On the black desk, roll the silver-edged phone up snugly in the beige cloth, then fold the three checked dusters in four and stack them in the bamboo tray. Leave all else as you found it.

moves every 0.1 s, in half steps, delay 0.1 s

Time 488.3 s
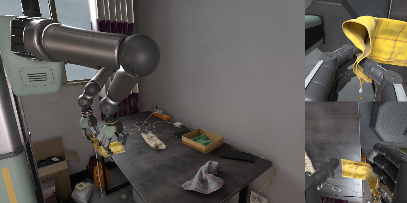C513 R453597434499595532418517446060t500461645i523538647m500538647r477537647e492496354 L407607473498600500588502547000t500512645i523503646m500494649r477503645e424503538

L529500513492504513500
L528500515493504511500
L526500515493502511500
L529502513493502511500
L529502513495502511500
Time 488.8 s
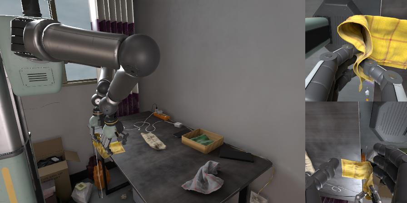C513 R452597434499595532418517446060t500461645i523538647m500538647r477537647e491496354 L415608477486599493589516544000t500512645i523503646m500494649r477503645e420499545

L529502513495500511500
L529504513495500511500
L527504513495502511500
L527506513495502511500e509492493
L527508513495502509500
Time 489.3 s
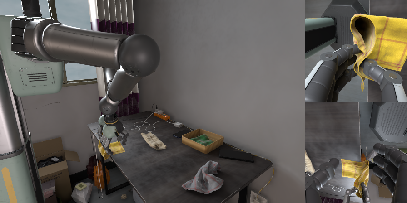C513 R452597434499595532418517446060t500461645i523538647m500538647r477537647e492496354 L423609480475596488587528541000t500512645i523503646m500494649r477503645e421497545

L527510513495502509500
L527512511497502510500
L525514511497502508500
L523514511495500507500
L521516510495500507500
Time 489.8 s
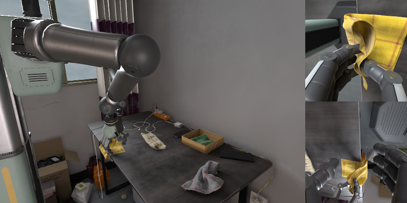C513 R453597434499595532418517446060t500461645i523538647m500538647r477537647e492496354 L431612484466593485584537538000t500512645i523503646m500494649r477503645e423499542

L521520510497500508500
L519520510497500506500
L515520508498500504500
L511518507
L507514505502500498500
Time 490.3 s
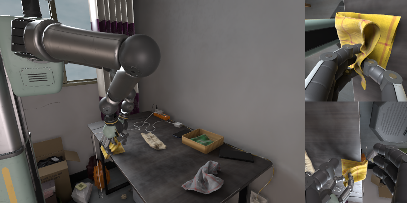C513 R453597434499595532418517446060t500461645i523538647m500538647r477537647e492496354 L436618486460590482582543537000t500512645i523503646m500494649r477503645e425502537

L504510502
L502508502
L500504502
hold
hold
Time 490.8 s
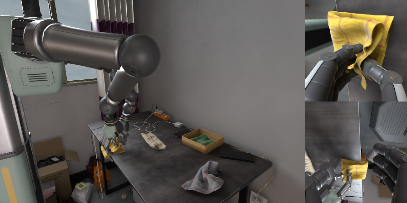C513 R452597434499595532418517446060t500461645i523538647m500538647r477537647e492496354 L437620487461591483582542538000t500512645i523503646m500494649r477503645e426503536

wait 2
L500500500500502498500
L504502500
L506504503500504496500
L506506503501504494500
L504506502503504492500
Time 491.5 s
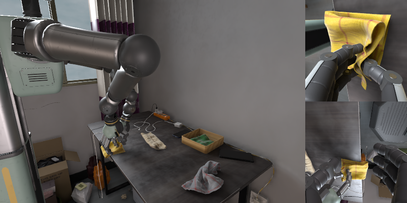C513 R453597434499595532418517446060t500461645i523538647m500538647r477537647e492496354 L439621487463591484584541536000t500512645i523503646m500494649r477503645e426503536

L500506502
hold
L498500502500500498500
hold
hold
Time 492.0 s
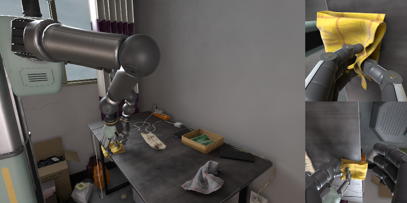C513 R453597434499595532418517446060t500461645i523538647m500538647r477537647e492496354 L439622487466593486586537535000t500512645i523503646m500494649r477503645e426504536

L500502502500500498500r500499500
L502504502502500496500t500499498i500492501m500501498r500492502
L502502502503500494500t500511500i500484501m500487499r500483502
L504498502503500492500t500519500i500471501m500480499r500471502
L506496503503500492500t500519500i500477500m500482498r500477500
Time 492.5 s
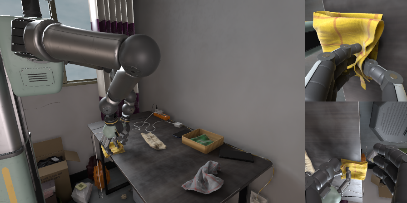C513 R453597434499595532418517446060t500461645i523538647m500538647r477537647e492496354 L440623488469594487587534536008t500515645i523494646m500489648r477494646e426503536

L506496503503500490500i500481500m500484499r500481500
L504494504503500490500m500491499
L504490504503500492500t500503500
L506486503503500492500
L506482503503500490500
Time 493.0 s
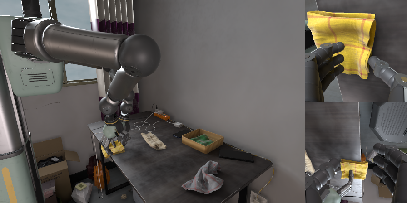C513 R452597434499595532418517446060t500461645i523538647m500538647r477537647e492496354 L442621489476597490589526537043t500531645i523471646m500471646r477471647e425501538

L504478502503500490500
L502472502503500492500
L500466502505500493500
L498462502505500491500
L494460499503500490500e499468510
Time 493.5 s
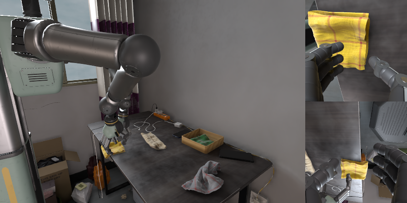C513 R453597434499595532418517446060t500461645i523538647m500538647r477537647e491496354 L444614489484599494591517537043t500531645i523471646m500470646r477470647e424495542

L494462499503500492500e499470508
L496476500
L496492500
hold
hold
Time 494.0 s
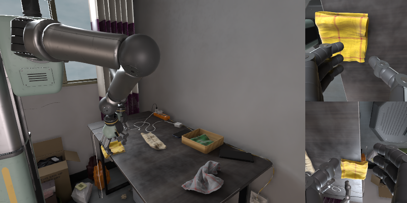C513 R453597434499595532418517446060t500461645i523538647m500538647r477537647e491496354 L443608489489599495592512538043t500531645i523471646m500470646r477470647e423491543

L495492507498498498500
L490486515495496493500
L485478524493496491500
L480472534491494489500
L475466541488490485500
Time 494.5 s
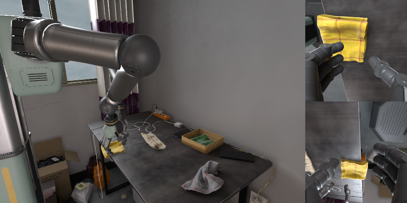C513 R453597434499595532418517446060t500461645i523538647m500538647r477537647e491496354 L441604494495599490591509541043t500531645i523471646m500470646r477470647e415488553

L470462549486488482500
L467462557486488480500
L467464557484490480500t500498500i500501500m500501500r500502500
L467466559484492482500t500497500
L467468561484494482500t500494499i500503500m500503500r500503500e344506545
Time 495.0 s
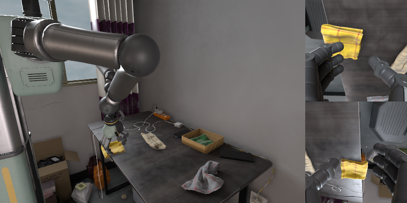C513 R452597434499595532418517446060t500461645i523538647m500538647r477537647e491496354 L433594508514596477587499549042t500530645i523471646m500471646r477471647e382483572

L467470561484498480500t500499500i500500501m500500501r500501500e338516528
L465472564484498480500i500501500m500501500e344508512
L465474562484498482500e365494499
L465476560484498484500
L467478561486498482500
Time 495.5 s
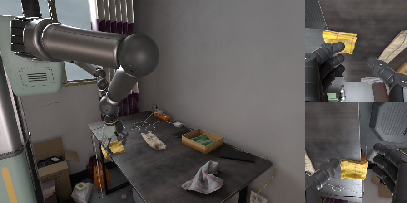C513 R452597434499595532418517446060t500461645i523538647m500538647r477537647e491495354 L424586525531588464585492551039t500529645i523472647m500472647r477473647e342484574

L469482559486498482500t500501500
L472486551487498487500
L477490542489498489500
L482492530493498491500
L488494519495500493500
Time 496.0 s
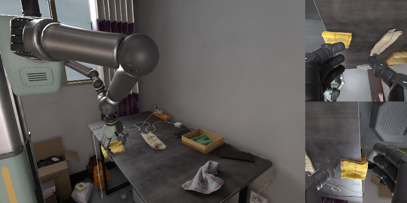C513 R452597434499595532418517446060t500461645i523538647m500538647r477537647e491495354 L417583538543579455583486554039t500529645i523472646m500472647r477473647e323484568

L493496509
L498498502
hold
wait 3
L500498496
L501498494
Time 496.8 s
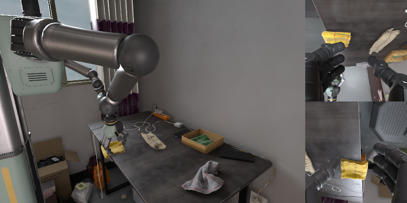C513 R452597434499595532418517446060t500461645i523538647m500538647r477537647e491495354 L417582539543578454583486554040t500530645i523472646m500472647r477473647e322484568

hold
hold
hold
R494500503t500497500i500504500m500503500r500504500
R485500508500500498500t500493500i500507500m500507500r500507500
R478500514500502496500t500490500i500510500m500510500r500510500
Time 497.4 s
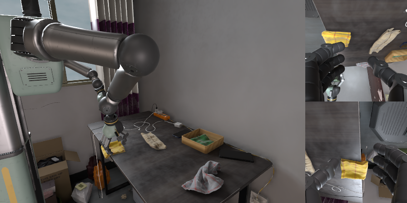C513 R452597435499595532418517446062t500460645i523539647m500539647r477539647e492496356 L417582538543578454583486554040t500530645i523472646m500472647r477473647e322484568

R474502519501502494500t500488500i500511500m500511500r500511500
R467506526501504492500i500509500m500509500r500509500
R460508530499504490500
R458510535499504488500
R457512539499504488500e499534631
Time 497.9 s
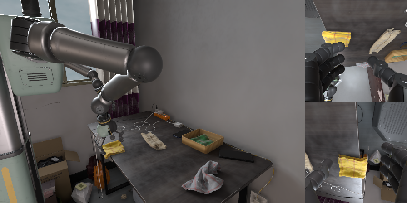C513 R443599442507595531418523448086t500448645i523552647m500552647r477551647e494504377 L417582538543578454583486554040t500530645i523472646m500472647r477473647e322484568

R459514544499504488500e486536643
R463516546499504488500e472536638
R466518549499506488500e459538630
R468520549499506490500e451520631
R473522547497506490500e447496633
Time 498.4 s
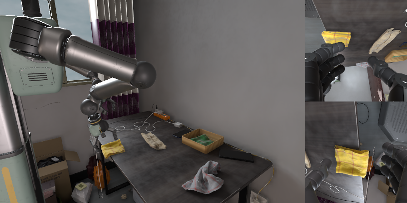C513 R433603455518593531419532451087t500447645i523552647m500552647r477552647e486513414 L417582539543578454583486554040t500530645i523472646m500472647r477473647e322485568

R473522547497506490500e439482630 L500498498
R475526545497504490500e436488607
R477530544497504490500e439508576
R475532543497506490500
R475534541499506490500
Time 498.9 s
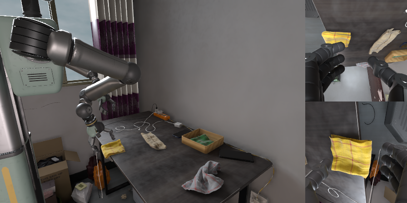C513 R427611468529592527420539454087t500447645i523552647m500552647r477552647e468513440 L417583539543578454583486554040t500530645i523472646m500472647r477473647e322484568

R478538538499504490500
R482542536497504490500
R486544531497504490500e452540513
R489544523499504492500e464550494
R498538514500502496500e482544482
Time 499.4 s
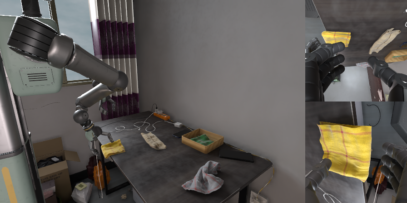C513 R422624479540589523423546456087t500447645i523552647m500552647r477552647e454524445 L417583539543578454583486554040t500530645i523472646m500472647r477473647e322484568

R505530511e495536475
R509520507502500498500e502522480
R509512505e504512486
R506504503500500500500e505504493
Re504502496
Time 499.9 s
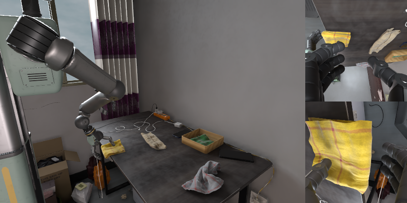C513 R424629481541588523423547457087t500447645i523552647m500552647r477552647e454530440 L417583539543578454583486554040t500530645i523472646m500472647r477473647e322484568

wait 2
R500498498
hold
R500500496
hold
R500498496
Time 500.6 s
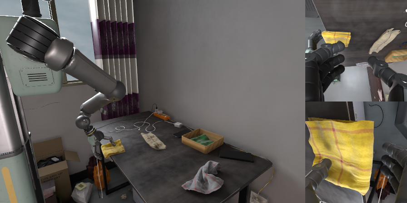C513 R424629481541588523423547457087t500447645i523552647m500552647r477552647e455530440 L417583539543578454583486554040t500530645i523472646m500472647r477473647e322485568

hold
hold
hold
R507498505
R515496512e509500493
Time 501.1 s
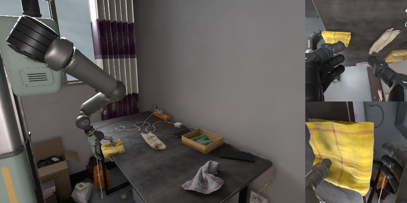C513 R425629482541588523423547457087t500447645i523552647m500552647r477552647e455530440 L417583539543578454583486554040t500530645i523472646m500472647r477473647e322485568

R521496514e512502487
R521494512t500503500i500499500m500499500r500498500e513502487
R517490510t500506500i500495500m500496500r500495500e511500489
R511488505e509502489
R508486501t500503500i500495500m500496500r500495500
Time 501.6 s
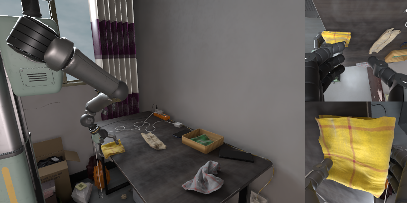C513 R430627485541588523423547457081t500451645i523549647m500549647r477548647e458530436 L417582539543578454583486554040t500530645i523472646m500472647r477473647e322484568

R502484500i500495500m500496500r500495500
R498484498t500501500i500495500m500496500r500495500
R494484495t500502500i500495500m500496500r500495500
R494484495t500503500i500495500m500495500r500495500
R494486495t500503500i500495500m500495500r500495500
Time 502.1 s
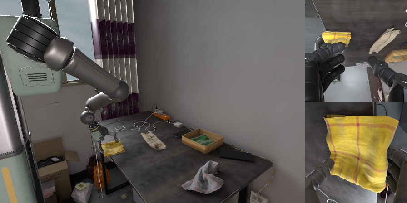C513 R429623485541588523423547457074t500453645i523542647m500544647r477542647e459530436 L417583539543578454583486554040t500530645i523472646m500472647r477473647e322485568

R493486495t500503500i500495500m500495500r500495500
R493488495t500503500i500495500m500495500r500495500
R494490495t500504500i500495500m500495500r500495500
R496490496t500505500i500495500m500495500r500495500e497490512
Rt500505500i500495500m500495500r500495500e499488512
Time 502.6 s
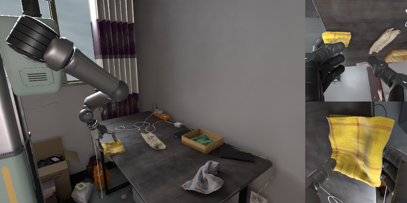C513 R428621484541588523423547457062t500457645i523535647m500537647r477535647e458529438 L417583539543578454583486554040t500530645i523472646m500472647r477473647e322485568

R500496498t500505500i500495500m500495500r500495500
R500498498t500505500i500495500m500495500r500495500
R498500498t500505500i500495500m500495500r500495500
R496502496t500505500i500495500m500495500r500495500
R496502496t500505500i500495500m500494500r500495500
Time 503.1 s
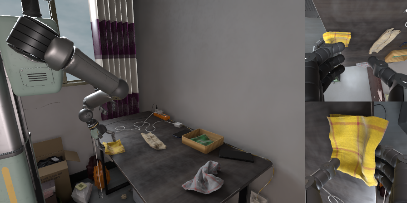C513 R428621484541588523423547457048t500464645i523528647m500530647r477528647e458529438 L417583539543578454583486554040t500530645i523472646m500472647r477473647e322485568

R494502495t500505500i500495500m500494500r500495500
R494502495t500505500i500495500m500494500r500495500
R494502495t500506500i500495500m500494500r500495500
R494500495t500506500i500494500m500494500r500495500
R494500495t500506500i500495500m500494500r500495500
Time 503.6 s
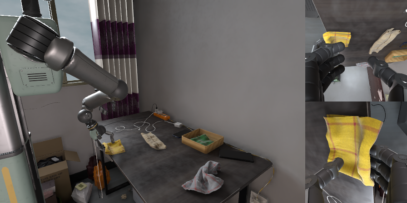C513 R427621484541588523423547457033t500471645i523521647m500522647r477521647e457529438 L417583539543578454583486554040t500530645i523472646m500472647r477473647e322485568

R493502495t500506500i500494500m500494500r500495500
R494502495t500506500i500494500m500494500r500495500
R494502495t500506500i500494500m500494500r500495500
R494502495t500506500i500494500m500494500r500495500
R494500495t500506500i500494500m500494500r500495500e495496507
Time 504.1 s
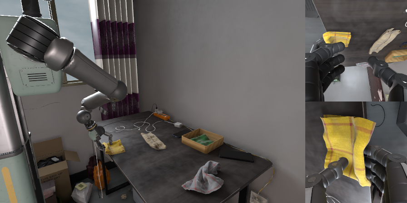C513 R425622483541588523423547457017t500479645i523513647m500513647r477514647e456530438 L417583539543578454583486554040t500530645i523472646m500472647r477473647e322485568

R495500493t500506500i500494500m500494500r500494500e495496507
R494502495t500506500i500494500m500494500r500494500e495498506
R493502495t500506500i500494500m500494500r500494500
R494500495t500506500i500494500m500494500r500494500
R495502493t500506500i500494500m500494500r500494500
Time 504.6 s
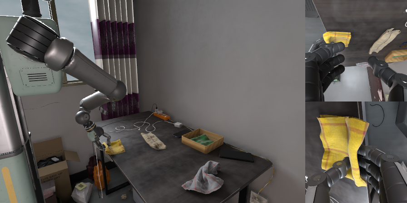C513 R424623482541588523423547457002t500486645i523505647m500506648r477506647e455530440 L417583539543578454583486554040t500530645i523472646m500472647r477473647e322485568

R495502493t500506499i500495499m500494499r500494499
Rt500507499
Rt500506498i500497499r500498499
Rt500509496i500496498m500492496r500497498
Rt500511495i500495498m500490496r500496498
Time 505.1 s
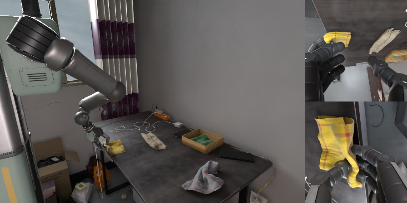C513 R423624482541588523423547457001t500487646i523501647m500506649r477501646e455530439 L417583539543578454583486554040t500530645i523472646m500472647r477473647e322485568

hold
hold
hold
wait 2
R500496498e499490508
R500492500e503484512
